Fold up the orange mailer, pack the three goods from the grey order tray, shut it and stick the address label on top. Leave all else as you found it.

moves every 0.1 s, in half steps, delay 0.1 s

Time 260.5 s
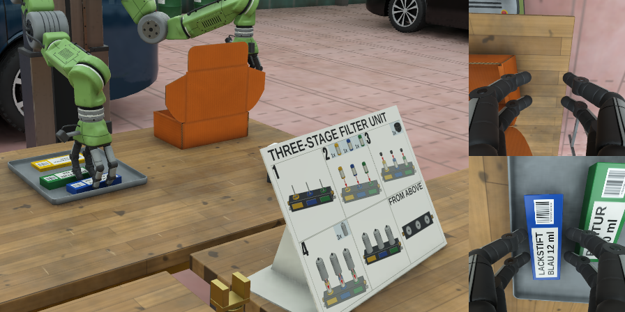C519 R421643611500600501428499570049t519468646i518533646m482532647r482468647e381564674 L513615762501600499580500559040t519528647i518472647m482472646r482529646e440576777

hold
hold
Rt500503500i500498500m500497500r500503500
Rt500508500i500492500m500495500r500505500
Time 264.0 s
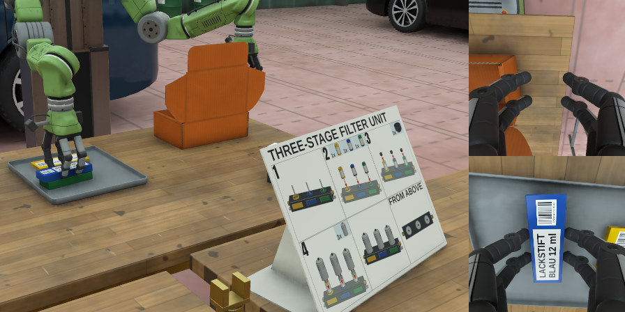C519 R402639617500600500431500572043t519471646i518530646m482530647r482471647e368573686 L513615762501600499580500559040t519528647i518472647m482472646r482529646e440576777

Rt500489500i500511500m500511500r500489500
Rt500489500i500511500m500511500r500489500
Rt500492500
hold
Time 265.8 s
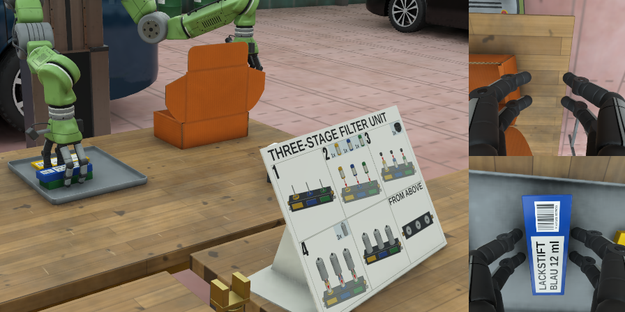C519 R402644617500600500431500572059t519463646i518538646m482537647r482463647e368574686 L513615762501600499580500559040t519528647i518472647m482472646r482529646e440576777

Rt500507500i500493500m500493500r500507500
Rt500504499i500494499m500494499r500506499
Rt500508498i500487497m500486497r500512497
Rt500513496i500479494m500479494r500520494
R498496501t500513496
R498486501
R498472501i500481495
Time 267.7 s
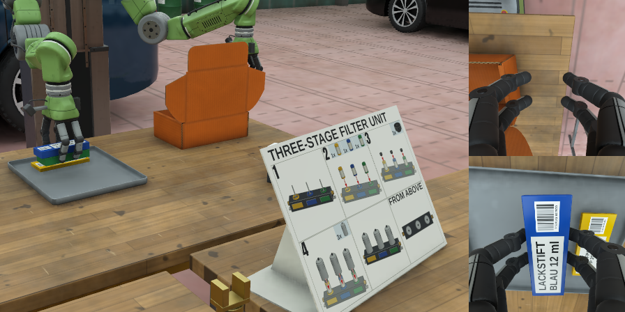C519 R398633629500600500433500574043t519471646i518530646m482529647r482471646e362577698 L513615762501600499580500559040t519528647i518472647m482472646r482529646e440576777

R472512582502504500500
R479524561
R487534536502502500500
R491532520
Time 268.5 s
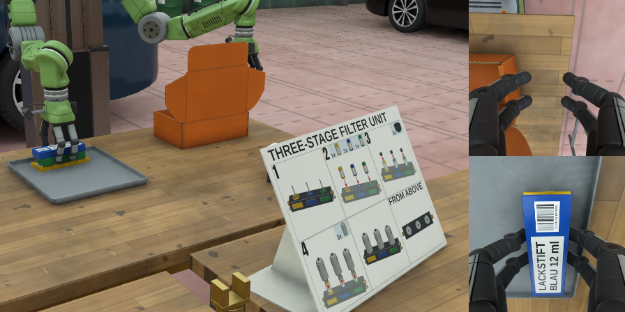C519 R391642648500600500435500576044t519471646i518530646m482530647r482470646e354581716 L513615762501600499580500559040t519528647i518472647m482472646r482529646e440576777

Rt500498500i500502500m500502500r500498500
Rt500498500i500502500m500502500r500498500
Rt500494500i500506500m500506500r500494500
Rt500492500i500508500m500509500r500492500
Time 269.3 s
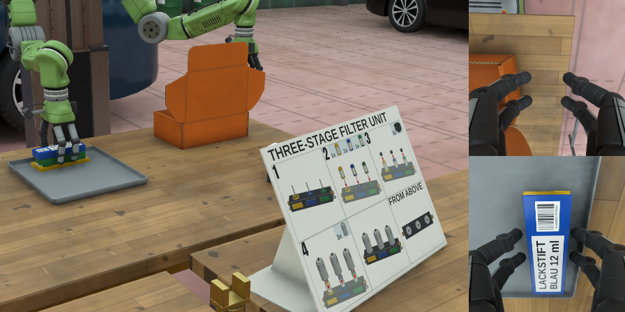C519 R391642649500600500435500576064t519460646i518540646m482540647r482460646e354581716 L513615762501600499580500559040t519528647i518472647m482472646r482529646e440576777

Rt500497500i500503500m500502500r500497500
R500502500t500496500m500503500r500497500
R502504499i500503500
R500508498
R500512500
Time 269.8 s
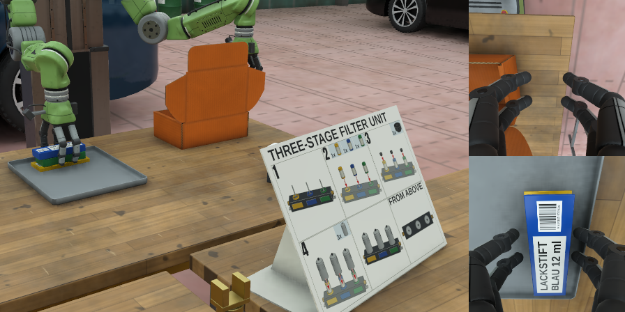C519 R392642648500600500435500576070t519457646i518542646m482543647r482457646e354581715 L513615762501600499580500559040t519528647i518472647m482472646r482529646e440576777

R500512500
R498508500
R498504501
hold
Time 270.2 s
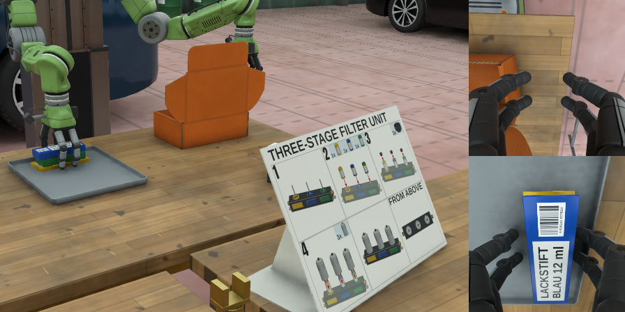C519 R392645648500600501435499576071t519456646i518543646m482543647r482457646e354581715 L513615762501600499580500559040t519528647i518472647m482472646r482529646e440576777

hold
Rt500503500i500497500m500497500r500503500
Rt500509500i500491500m500492500r500509500
Rt500512500i500488500m500488500r500512500
Rt500512500i500489500m500488500r500511500
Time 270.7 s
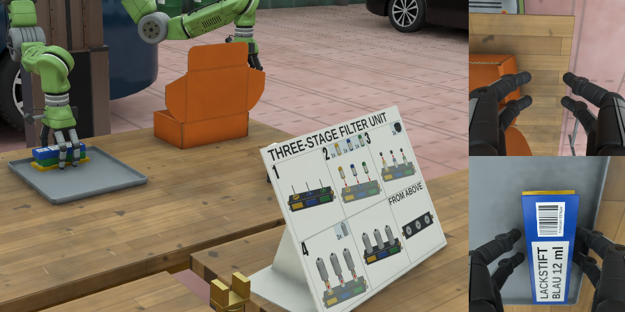C519 R392645648500600500435500576062t519462646i518539646m482539647r482462646e354581715 L513615762501600499580500559040t519528647i518472647m482472646r482529646e440576777

Rt499500500i500497500m500497499r500502500
Rt500504499i500490498m500491498r500509498
Rt500510498i500482496m500483496r500517496
Rt500512497i500482496m500482496r500518496
R498496500
R498486500
R500470500
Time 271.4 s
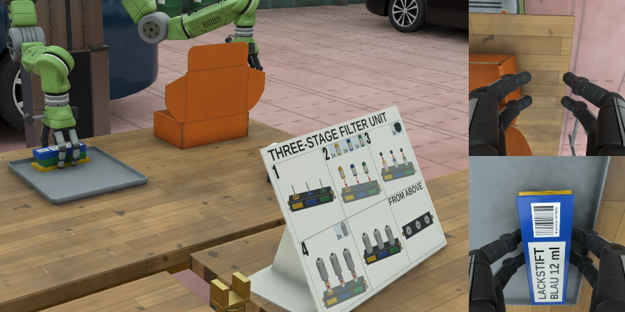C519 R392645648500600500435500576053t518466646i518534646m482535646r482466646e354581715 L513615762501600499580500559040t519528647i518472647m482472646r482529646e440576777

R500444502
R500428502
R498448501
hold
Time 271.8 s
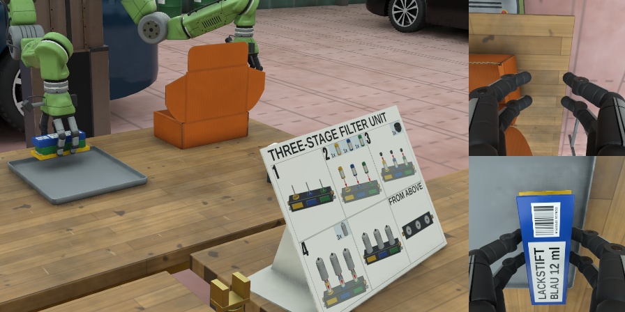C519 R392634648500600500435500576053t518466646i518534646m482535646r482466646e354579715 L513615762501600499580500559040t519528647i518472647m482472646r482529646e440576777

hold
hold
hold
hold
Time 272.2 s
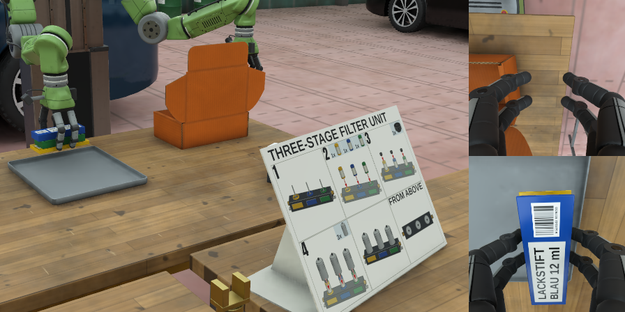C519 R392632648500600500435500576053t518466646i518534646m482535646r482466646e354579715 L513615762501600499580500559040t519528647i518472647m482472646r482529646e440576777

Re500508500 Le500498500 B497506500
B491517500
B485529501
R505492512 B480539502
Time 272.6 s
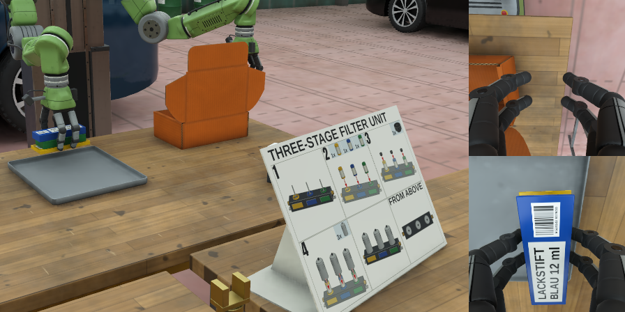C519 R392633650500600501435500576053t518466646i518534646m482535646r482466646e356580718 L513615763501600499580499559040t519528647i518472647m482472646r482529646e441576780

B475548502
B472554502
B470557502
B471555502
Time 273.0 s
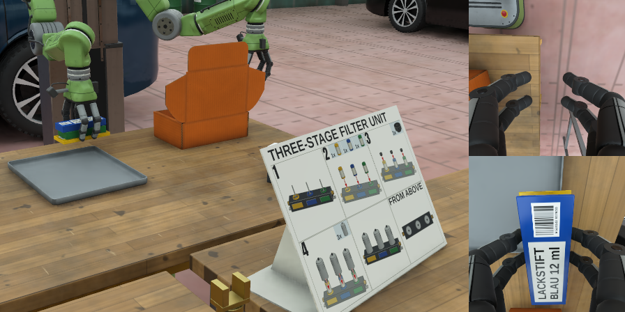C519 R403632671500600500435500576053t518466646i518534646m482535646r482466646e365580737 L524615785501600499580500560040t519528647i518472647m482472646r482529646e451576800

B473552501
B476547501
B479540501
B484529501
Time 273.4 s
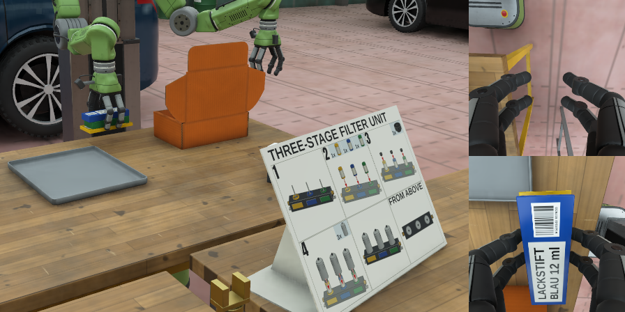C519 R415632694500600500435500576053t518466646i518534646m482535646r482466646e377580760 L535616809501600498580500560040t519528647i518472647m482472646r482529646e462576823

B491518501
hold
hold
hold
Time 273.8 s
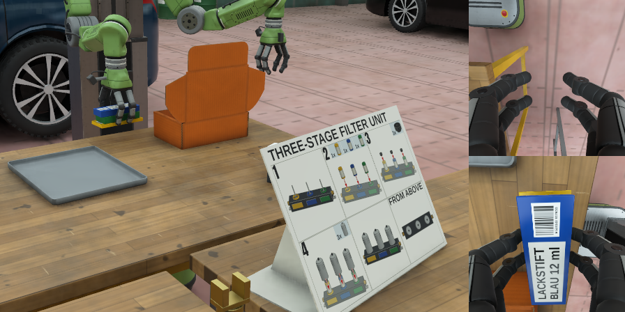C519 R420632704500600500434500576053t518466646i518534646m482535646r482466646e381580769 L539616819501600498580500561040t519528647i518472647m482472646r482529646e466576833

hold
hold
hold
hold
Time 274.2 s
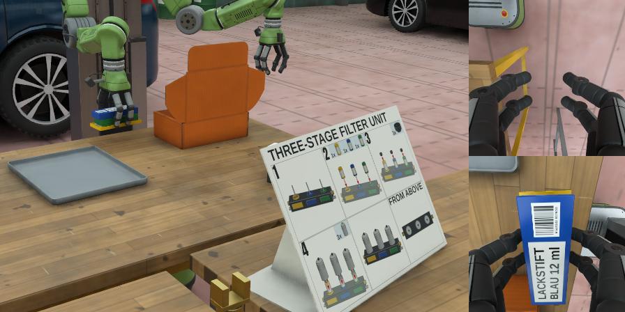C519 R419632702500600501434500576053t518466646i518534646m482535646r482466646e381580768 L539615817501600499580500560040t519528647i518472647m482472646r482529646e466576832

hold
hold
R500484500 L493486478494516501500t500499500i500501500m500501500r500499500
R503468503e500498498 L490476458485532503500t500497499i500504499m500503499r500497499e502480499
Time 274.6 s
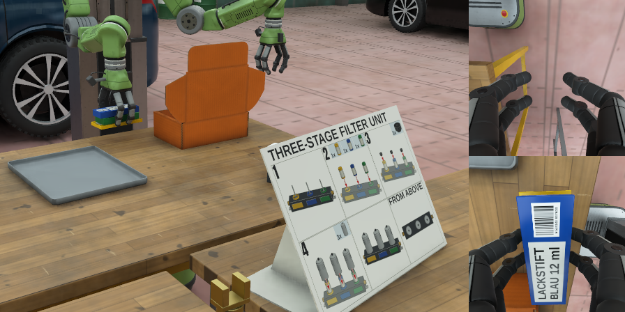C519 R420632703500600500434500576053t518466646i518534646m482535646r482466646e381580768 L539616818501600499580500560040t519528647i518472647m482472646r482529646e466576832

R505460503e503502497 L489472454483538502500t500489497i500515496m500515496r500485496e505470497
R509460504 L489472450483540502500t500499500i500502500m500502500r500498500
R524460510 L488462431479550503500t500492498i500512497m500512497r500488497
R541464516500502500500 L484452412475558502500t500505502i500494502m500494502r500506502
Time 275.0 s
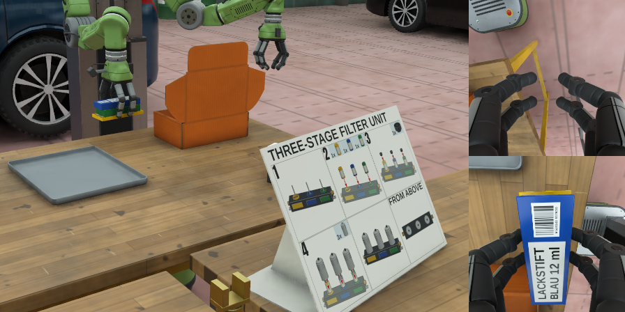C519 R421625703500600500434500576053t518466646i518534646m482535646r482466646e382579767 L537610807498599488593507537024t519521645i518481645m482480644r482520644e467571832

R559472520 L483446401475556500500t500503501
R570482525502502500500 L481444399480548499500
R577490529 L481444399486540499500r500503501
R581494530500502498500 L479446398488534497500
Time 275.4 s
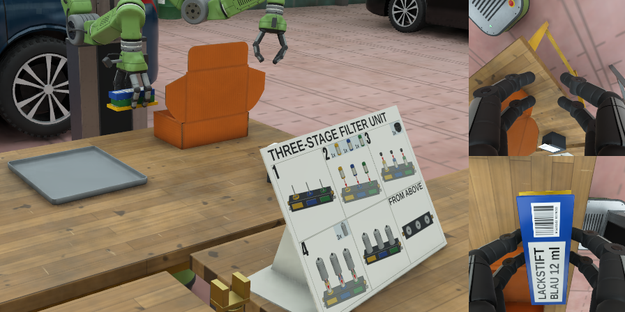C519 R433619707499600500435500576053t518466646i518534646m482535646r482466646e386576765 L534599787490596475599510497033t519525646i518476646m482476646r482525646e472565828

R581496530500504498500 L479446398490530498500
R581496530500504498500 L479444398492528498500
R582498528 L479444398494532499500
R582500528500502498500i499483496m499484497r499517496 L482448397494536499500
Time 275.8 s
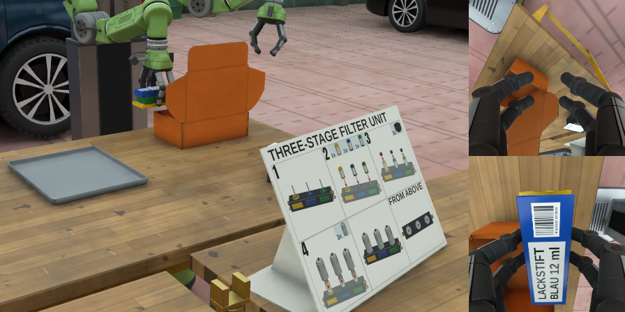C519 R451619714499600500437499578053t518466646i518534646m482535646r482466646e393574761 L530588764485595472596507473034t519525646i518475646m482475646r482525646e479558820

R582500526 L490462399491544502500
R582502526500504498500 L498484405489552503500
R584504527 L510510408486562505500
R578504527499502498500 L516528417484564506500
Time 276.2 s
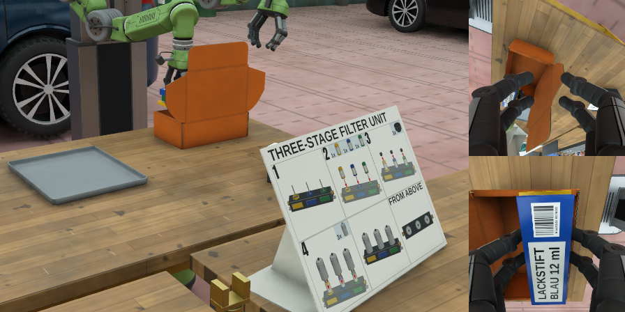C519 R469619719499600501439499579053t518466646i518534646m482535646r482466646e404571758 L528581743475593474582506443034t519525646i518475646m482475646r482525646e489550806

R547500518 L510522449488542505500
L504506484
Ri499483496m499484497r499517496
Ri499483496m499484497r499517496
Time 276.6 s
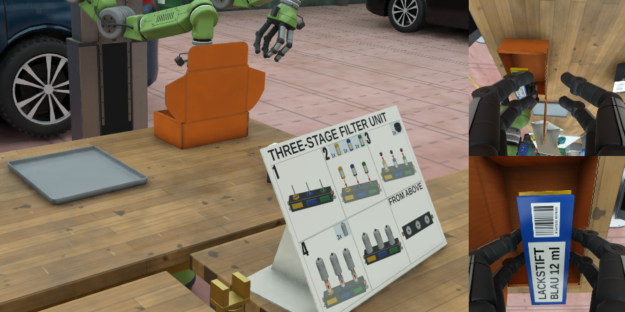C519 R480621723499600500440500580053t518466646i518534646m482535646r482466646e411569758 L531585731463590478560505420034t519525646i518475646m482475646r482525646e498548796

Ri499483496m499484497r499517496
Ri499483496m499484497r499517496
R501500496i499483496m499484497r499517496 L502502499
R501500496i499483496m499484497r499517496 L502502499
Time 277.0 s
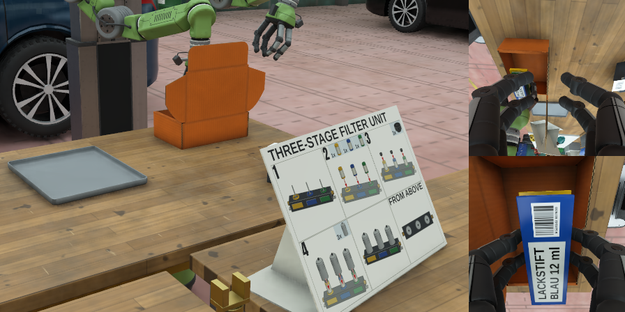C519 R479620723500600500439500580053t518466646i518534646m482535646r482466646e411569758 L530585731464590477560504420034t519525646i518475646m482475646r482525646e497549796

R499500498i499483496m499484497r499517496
Ri499483496m499484497r499517496
Ri499483496m499484497r499517496
Ri499483496m499484497r499517496
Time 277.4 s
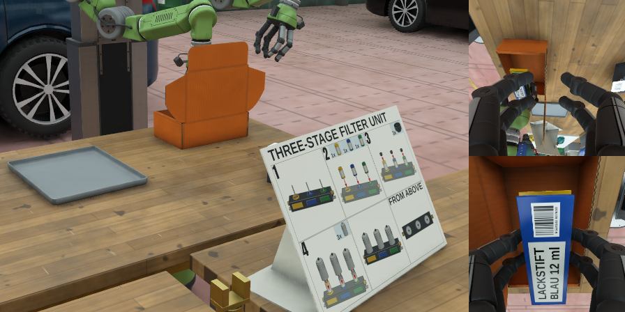C519 R480621722500600500439500580053t518466646i518534646m482535646r482466646e411569757 L531585731464590477560504420034t519525646i518475646m482475646r482525646e498549796

R501504496i499483496m499484497r499517496
R507520487500502500500i499483496m499484497r499517496
R507538487i499483496m498484497r499517496
R501558494i498483496m498484497r498517496
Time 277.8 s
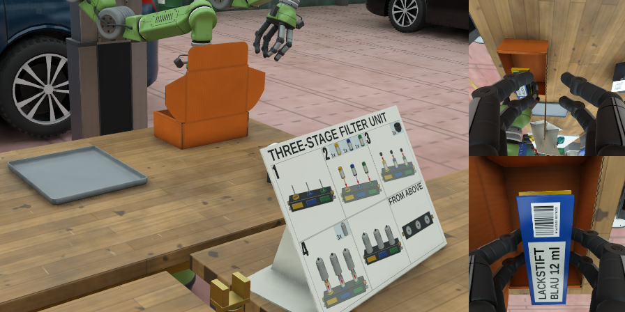C519 R481622721500600500440500580053t518466646i518534646m482535646r482466646e412569757 L530585731464590477561504420034t519525646i518475646m482475646r482525646e498549796

R498568500t501510498i498483496m498484497r498517496
R498568501i498483496m498484497r498517496
R496560501i498483496m498484497r498517496
R498546501i498483496m498484497r498517496
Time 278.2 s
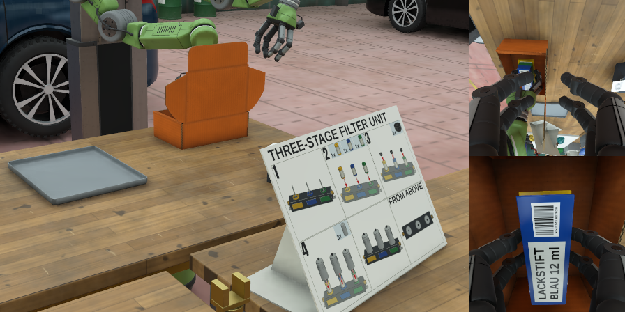C519 R481636720499600500440499580053t519466646i518534646m482535646r482466646e413572756 L530585731464590477561504420034t519525646i518475646m482475646r482525646e498549796

R498530501i498483496m498484497r498517496
R498516501i498483496m498484497r498517496
R498510501t500505499i499491499m499492499r499509499
Rt499500500i500499500m500499500r500501500
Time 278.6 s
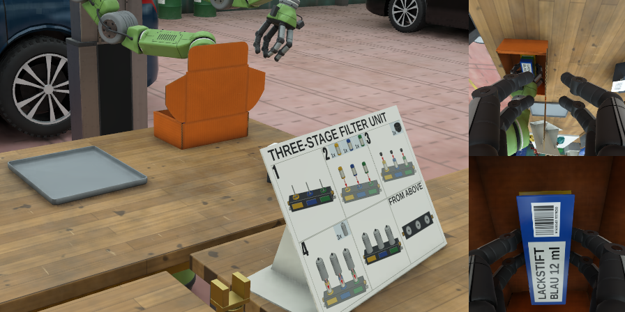C519 R481644720500600500440500580053t519466646i518534646m482535646r482466646e413573756 L530585731464590477560504420034t519525646i518475646m482475646r482525646e498549796

Rt500499500i500501500m500501500r500499500
Rt500499500i500502500m500502500r500499500
Rt501498500i500502500m500502500r500498500
Rt500497500i500502500m500503500r500498500
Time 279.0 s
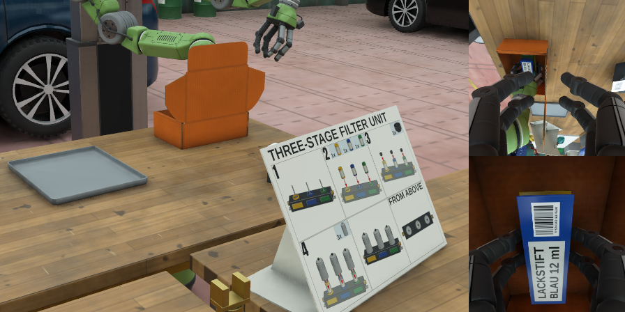C519 R481645720500600500440500580057t519464646i518537646m482537647r482464646e413573756 L530585731464590477560504420034t519525646i518475646m482475646r482525646e498549796

Rt500495500i500504500m500504500r500495500
Ri500504500m500504500
hold
hold
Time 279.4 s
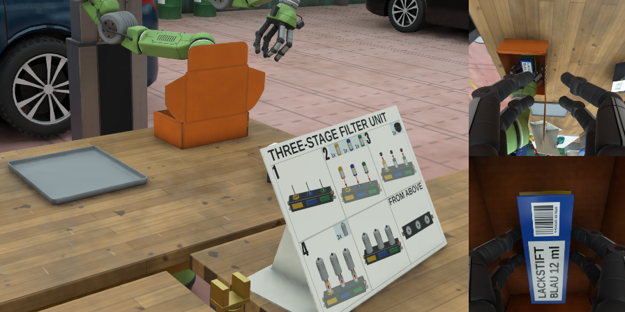C519 R481645720500600500440500580066t519459646i518540646m482541647r482460646e413573756 L530585731464590477560504420034t519525646i518475646m482475646r482525646e498549796

Rr500499500
R498498501
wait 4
R497498503
hold
R498498501
hold
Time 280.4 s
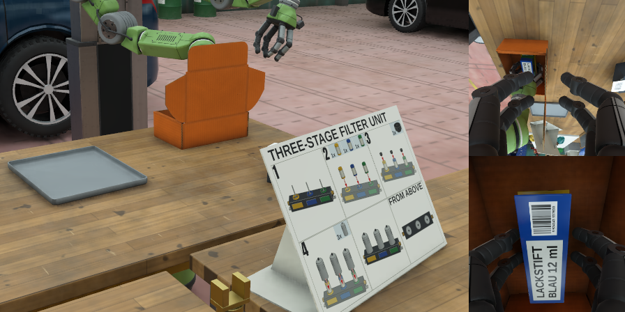C519 R481645721500600500440500580066t519459646i518541646m482541647r482459646e413573756 L530585731464590477560504420034t519525646i518475646m482475646r482525646e498549796

hold
R498452501
R496406499t499503500i500497500m500497500r500503500
R491388494502500499500t499508500i500491500m500492500r500508500
R482394489505500497500t500512500i500488500m500488500r500512500
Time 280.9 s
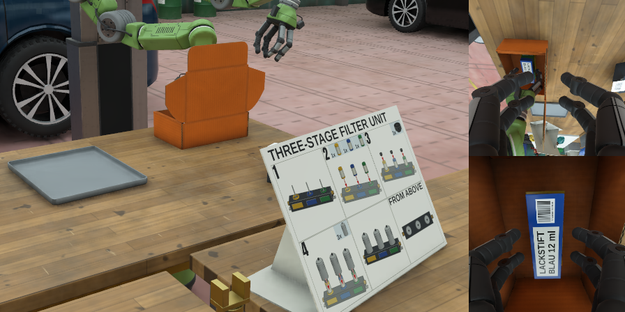C519 R481632720501600500440501580064t519460646i518540646m482540647r482460646e412572757 L530585731464590477560504420034t519525646i518475646m482475646r482525646e498549796

R467400476508500494500t500512500i500488500m500488500r500512500
R454408462511502490500t500503500i500495499m500495499r500505499
R443412455513502487500t500515497i500478494m500478494r500522494
R439414454515500487500t500503500i500497500m500496500r500503500
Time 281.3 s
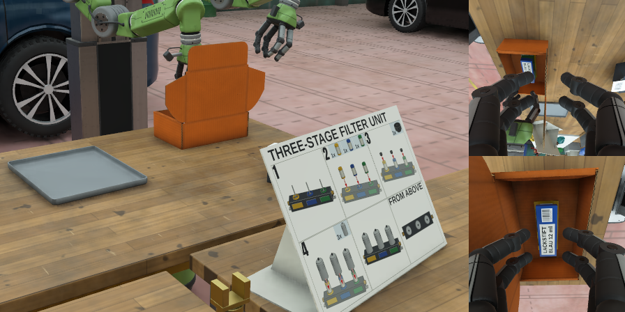C519 R474612715507600505441500581042t518471646i518528646m482529646r482471646e408568755 L530585731464590477560504420034t519525646i518475646m482475646r482525646e498549796

R440414452515500487500t500510498i500487497m500486497r500514497
R442414451513500487500t500496502i500507503m500507503r500493503
R446424442514500485500
R453436429516500485500
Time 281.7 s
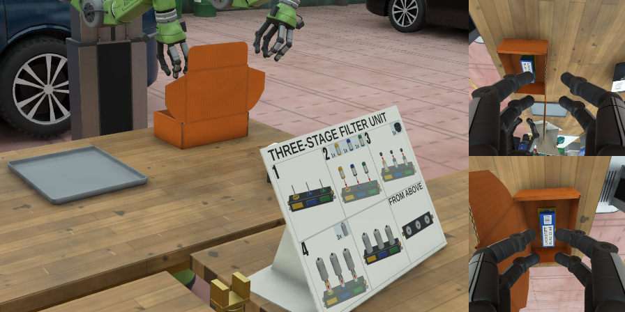C519 R462594704518597515441498581026t518478646i518520645m482520645r482480645e402560749 L530585731464590477560504420034t519525646i518475646m482475646r482525646e498549796

R459448414516500483500
R469462406516500483500m500501500
R492486405512500486500
R510504416506500493500
